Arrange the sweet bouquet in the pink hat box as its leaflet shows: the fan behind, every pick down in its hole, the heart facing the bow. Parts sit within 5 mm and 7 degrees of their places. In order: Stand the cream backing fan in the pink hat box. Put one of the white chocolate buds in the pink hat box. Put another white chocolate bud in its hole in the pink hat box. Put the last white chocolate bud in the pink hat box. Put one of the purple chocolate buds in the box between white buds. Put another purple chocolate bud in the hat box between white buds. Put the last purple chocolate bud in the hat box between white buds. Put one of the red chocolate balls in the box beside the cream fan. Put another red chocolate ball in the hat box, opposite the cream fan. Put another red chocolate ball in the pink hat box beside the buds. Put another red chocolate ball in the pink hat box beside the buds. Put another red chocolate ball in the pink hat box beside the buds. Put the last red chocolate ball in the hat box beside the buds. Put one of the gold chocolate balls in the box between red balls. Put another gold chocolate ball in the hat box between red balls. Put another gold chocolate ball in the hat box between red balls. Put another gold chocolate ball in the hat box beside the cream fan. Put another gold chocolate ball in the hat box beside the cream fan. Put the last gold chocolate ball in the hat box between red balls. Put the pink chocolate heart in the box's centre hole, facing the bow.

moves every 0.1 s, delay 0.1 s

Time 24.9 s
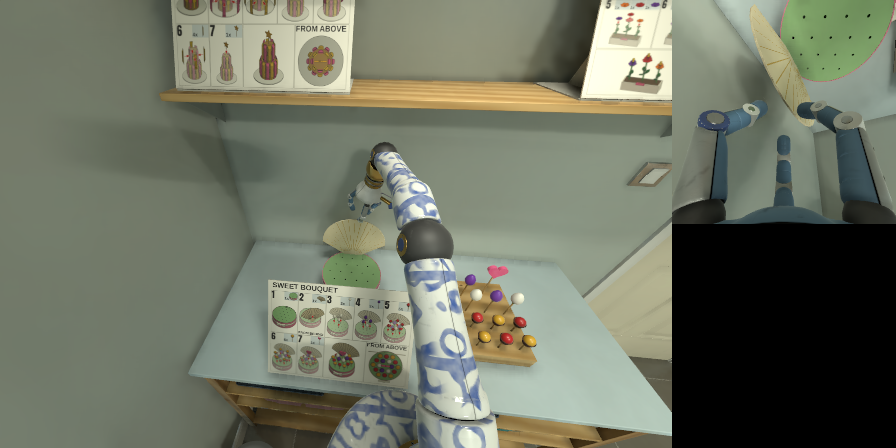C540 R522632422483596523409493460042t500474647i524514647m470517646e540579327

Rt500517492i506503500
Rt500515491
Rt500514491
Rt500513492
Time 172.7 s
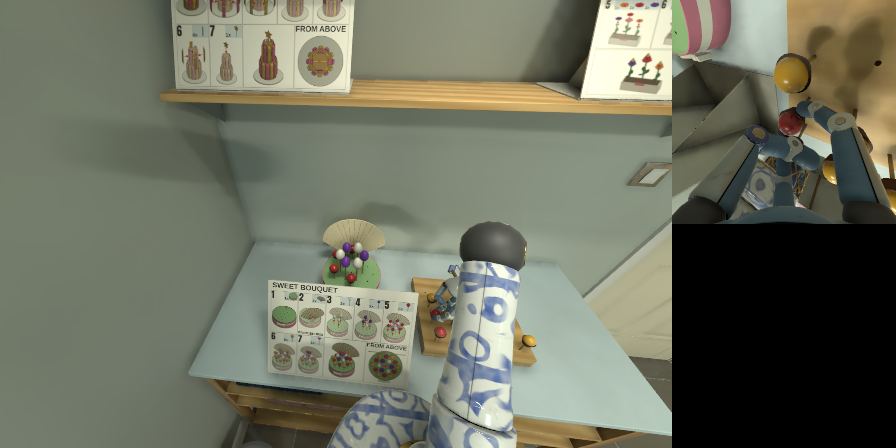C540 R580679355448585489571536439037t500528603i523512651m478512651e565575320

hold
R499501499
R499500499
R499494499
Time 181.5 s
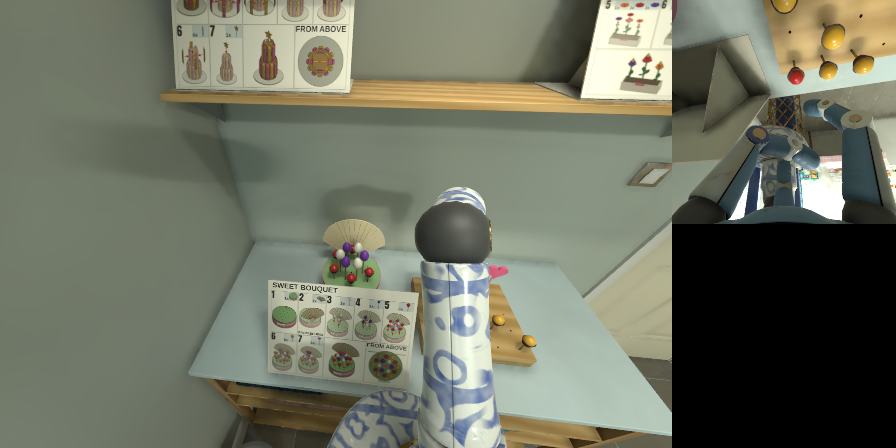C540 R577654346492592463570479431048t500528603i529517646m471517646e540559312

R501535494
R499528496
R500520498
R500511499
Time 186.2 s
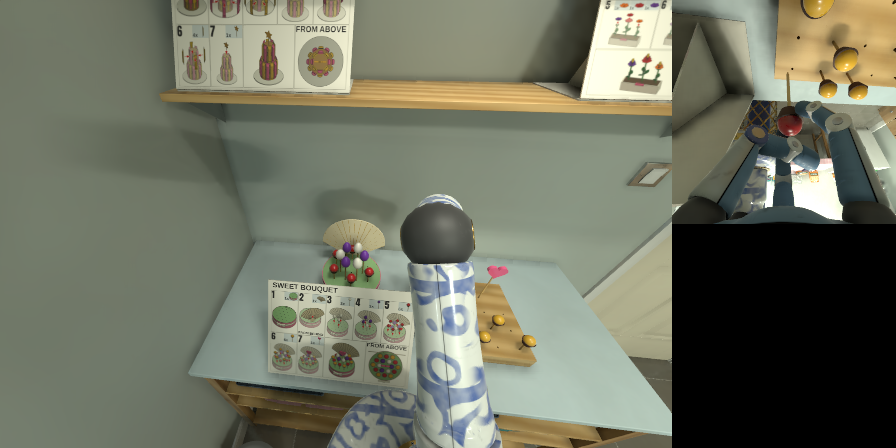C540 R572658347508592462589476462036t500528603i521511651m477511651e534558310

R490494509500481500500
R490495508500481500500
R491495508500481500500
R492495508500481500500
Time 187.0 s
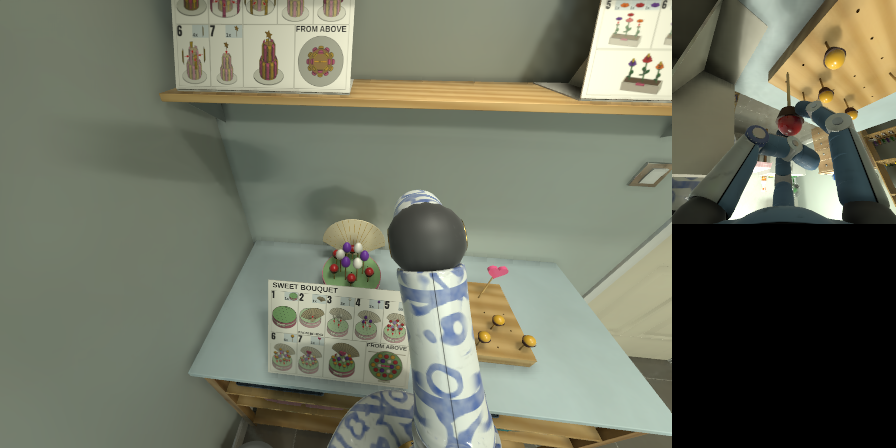C540 R565654354527592471596476515036t500528603i521511651m477511651e528554305

R493497507500481500500
R493498506500481500500
R493498506501481500500
R494497506501481500500
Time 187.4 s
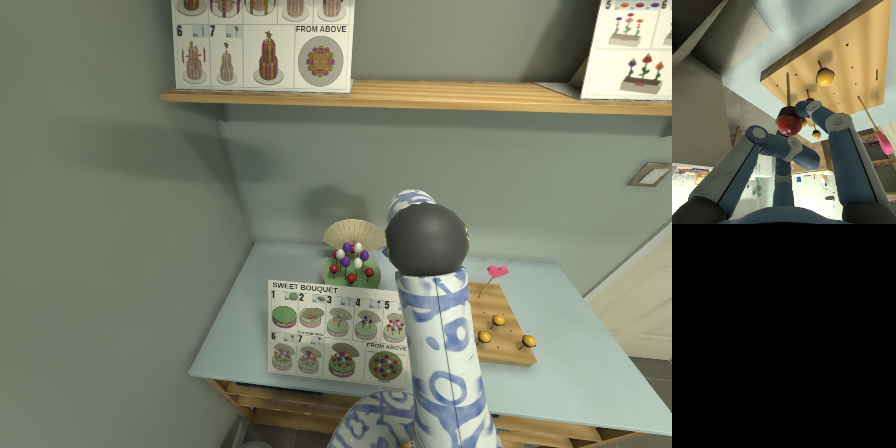C540 R563653357533592479590476538036t500528603i521511651m477511651e527553302

R494497506500480500500
R494497507500480500500
R495498506500481500500
R495498506500481500500
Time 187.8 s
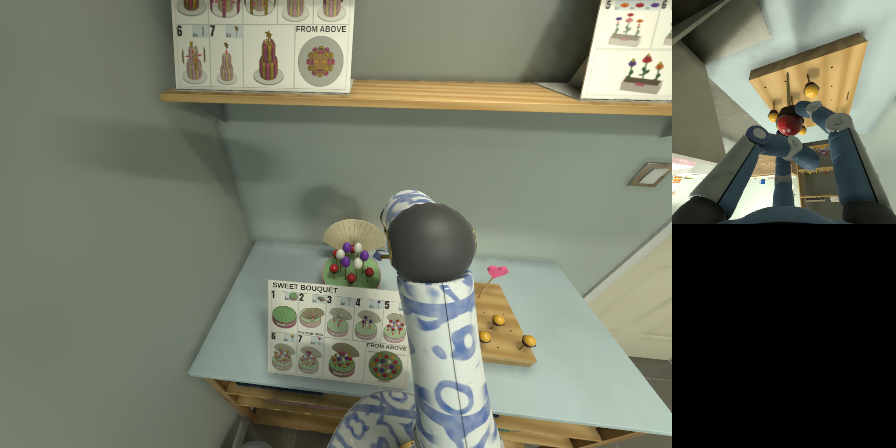C540 R560652360538592491573476564036t500528603i521511651m477511651e527550298

R495498506500481500500
R495498506500481500500
R496498507500481501500
R496498506500481501500
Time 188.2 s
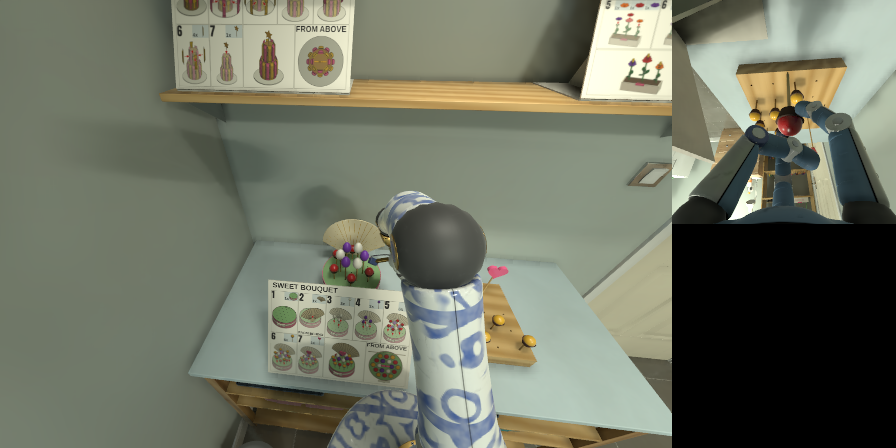C540 R558651363539592501553476581036t500528603i521511651m477511651e528548295

R496498506500481500500
R496498506500480500500
R496498507500481500500
R497498507501481500500
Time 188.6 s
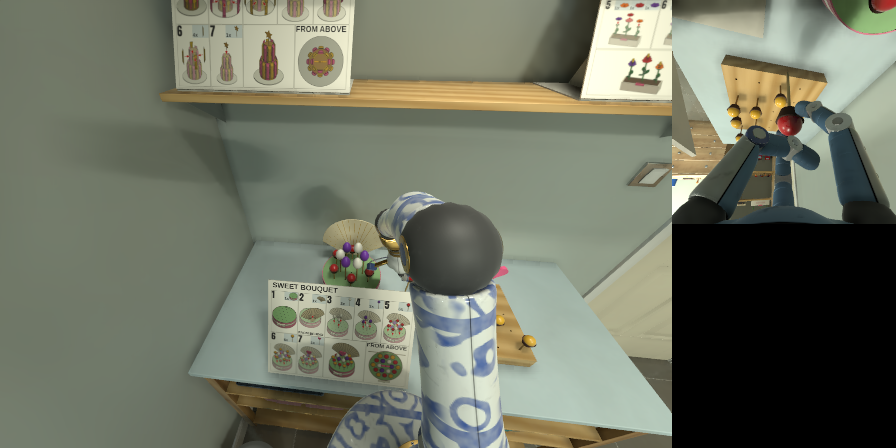C540 R556651366537592512528477593036t500528603i521511651m477511651e530546292

R496498507501481500500
R496498507500481500500
R497498508500481501500
R497498508500481501500
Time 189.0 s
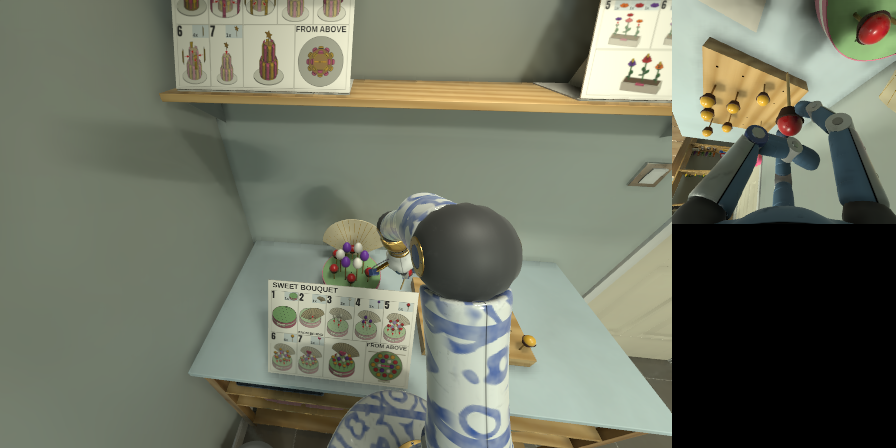C540 R554650369533592522502477597036t500528603i521511651m477511651e533544290

R497498507500480500500
R497498507500481500500
R497498508500481501500
R497498509500481501500
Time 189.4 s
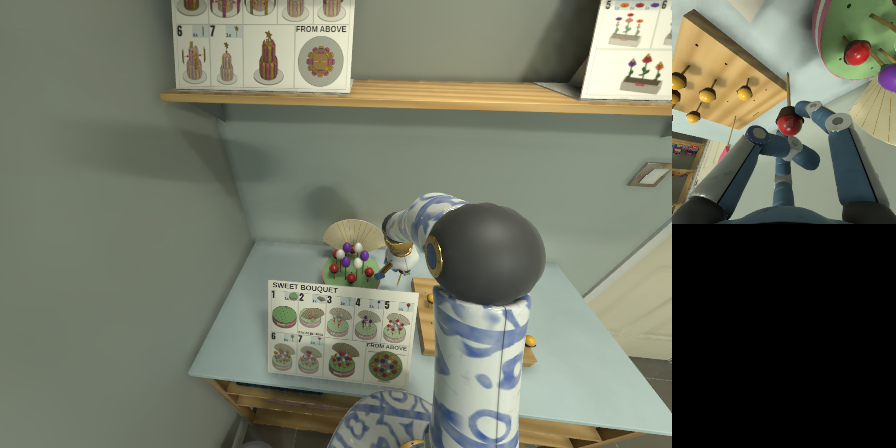C540 R553649372526592529478477595036t500528603i521511651m477511651e535544289

R497498509501481500500
R496498509501480500500
R496498509500480501500
R497498510500481501500
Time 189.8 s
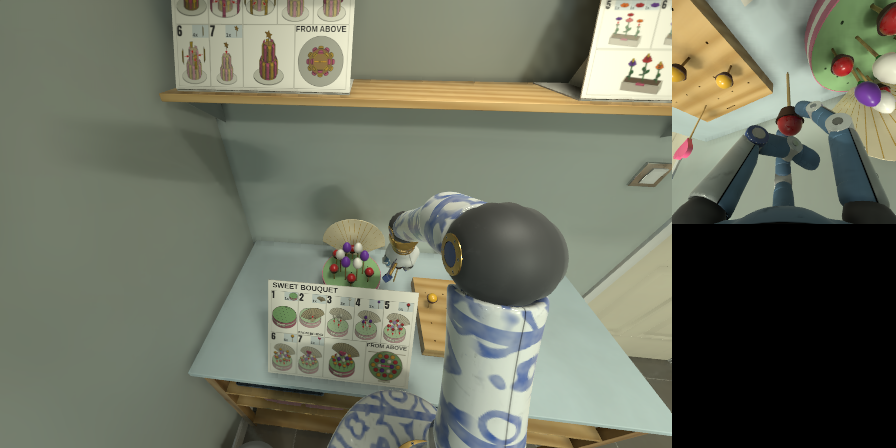C540 R551648377516592536450476583036t500528603i521511651m477511651e541543289

R497498510500481500500
R496498510500481500500
R496498510500480500500
R496498511500480501500
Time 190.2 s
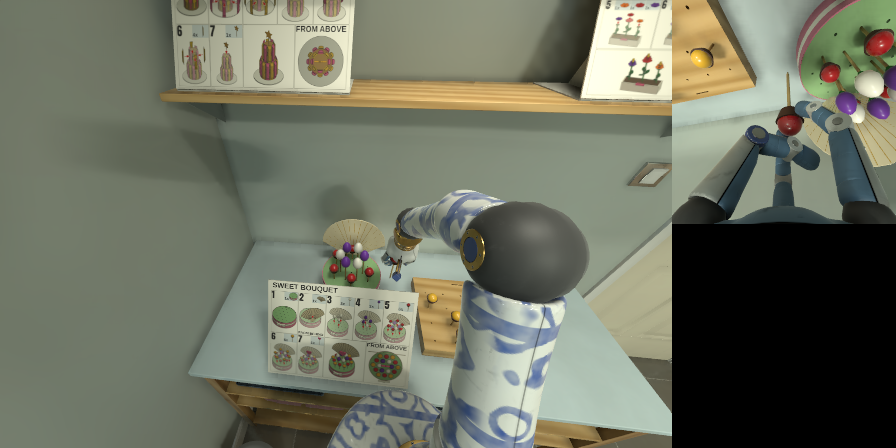C540 R549648381506592538429477567036t500528603i521511651m477511651e546544290

R496498512501480501500
R496499512501481501500
R495499512500481500500
R495499512500481500500
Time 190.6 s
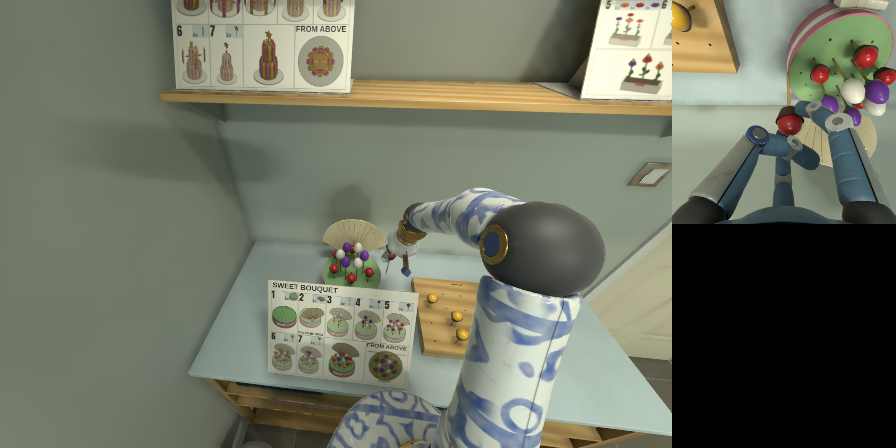C540 R547647386495592539413476544036t500528603i521511651m477511651e553547294

R495499513500480501500
R495499514500480501500
R494499514501481501500
R493500514501481500500
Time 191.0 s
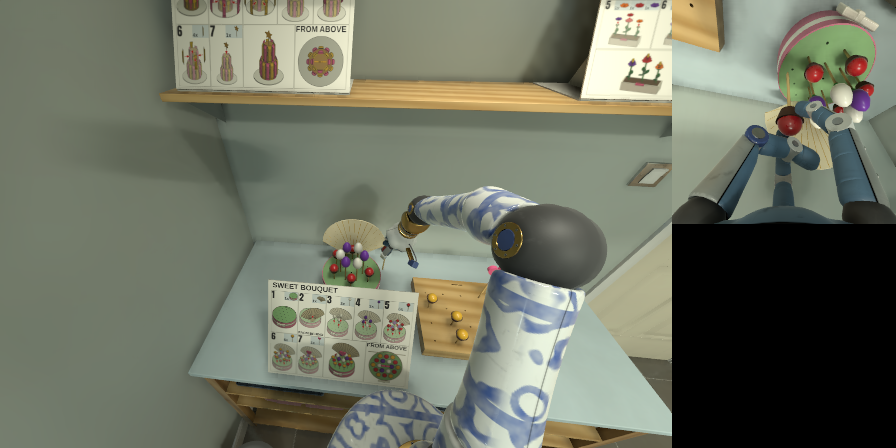C540 R544647391484592535404477518036t500528603i521511651m477511651e560551299

R493500514500481500500
R493501516500481501500
R492502516500481501500
R491503516501481500500
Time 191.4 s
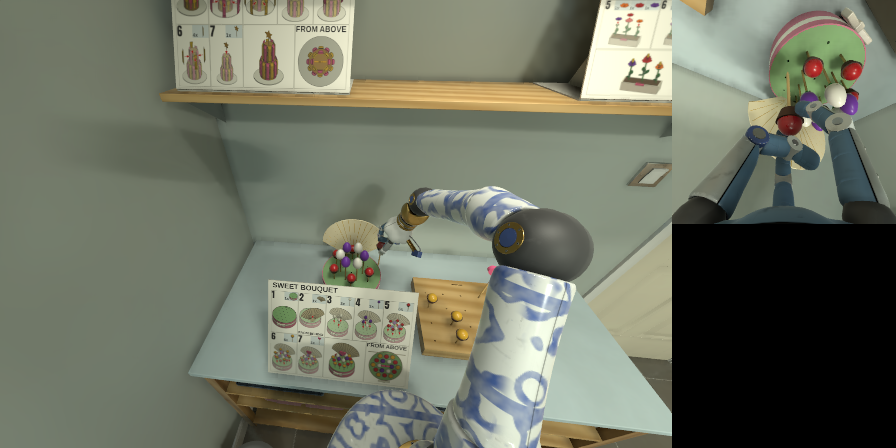C540 R541647397475592529403476491036t500528603i521511651m477511651e566559306

R491504516501482500500
R491506515501484500500
R492508514500485500500
R492511512500488501500
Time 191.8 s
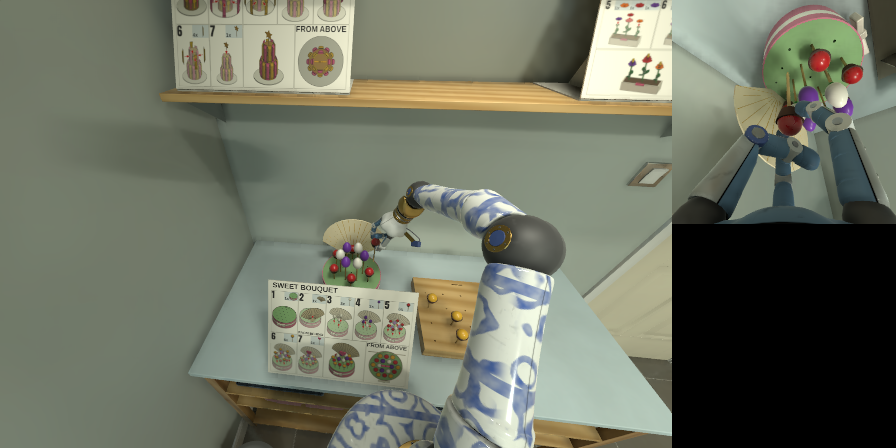C540 R537649404469592522409477467036t500528603i521511651m477511651e567568314

R494514511500492501500
R496516507501496500500
R498516503
R499510501
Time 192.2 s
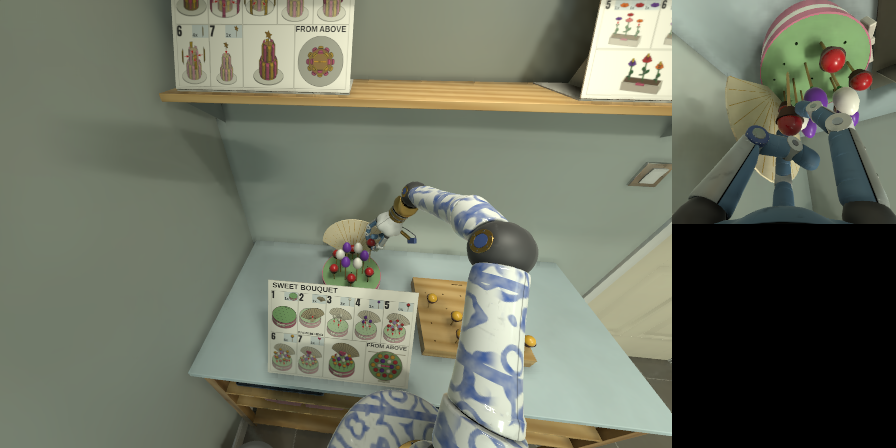C540 R535655407466592519413476457036t500528603i521511651m477511651e568574319

R500503500500500500500
hold
hold
R500500500
R500502501
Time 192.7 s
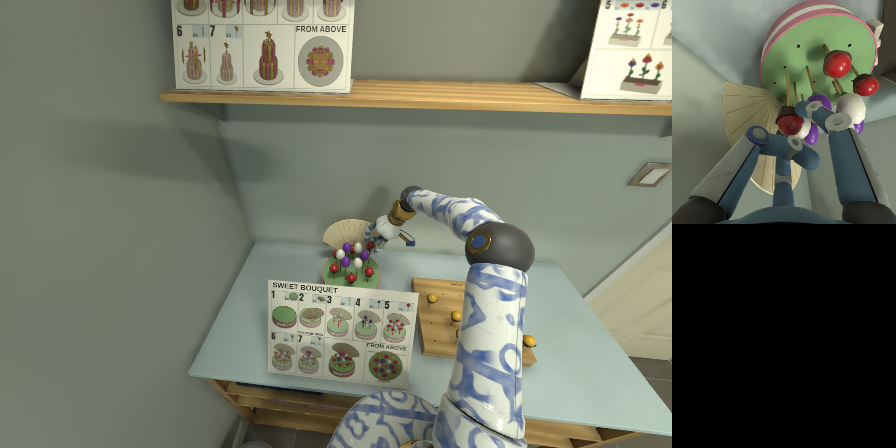C540 R535657408466592519413476457036t500528603i521511651m477511651e568575319

R500504501
R500506502
R500506502
R500505502
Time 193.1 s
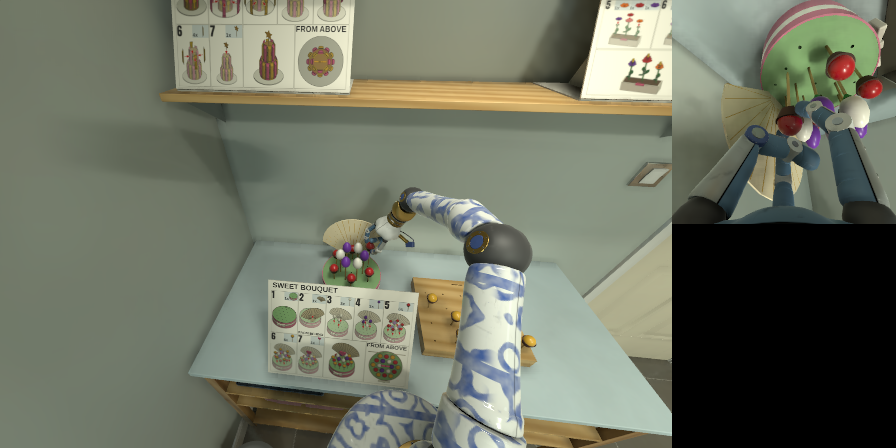C540 R535659408466592519413476457036t500528603i521511651m477511651e568576320

R500505501
R500505500
R500506500
R500506500
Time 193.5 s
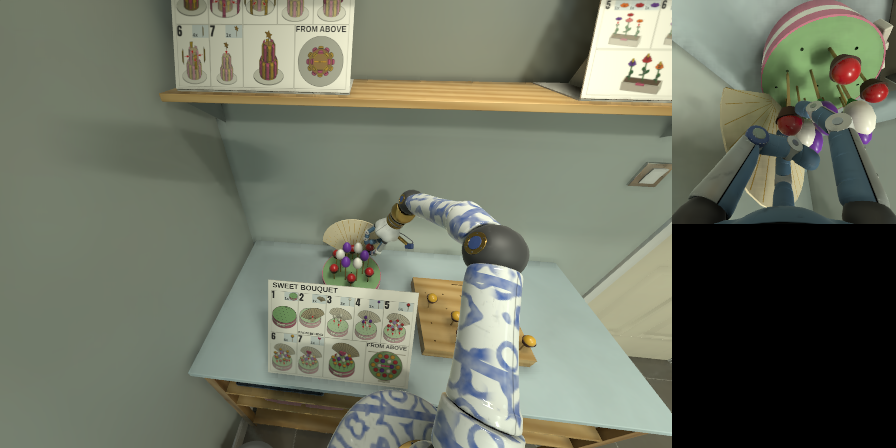C540 R535662409466592519413476457036t500528603i521511651m477511651e568577321

R500506499
R500505498501500500500
R500505498502500500500
R500505498503500500500
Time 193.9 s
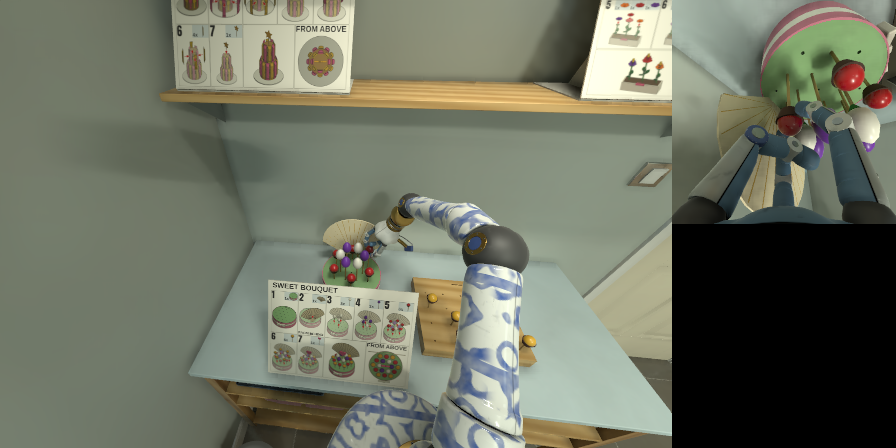C540 R535664408466592520413477457036t500528603i521511651m477511651e568577321

R501505498503500500500
R501505497502500500500
R500505496502500500500
R500505498502500500500
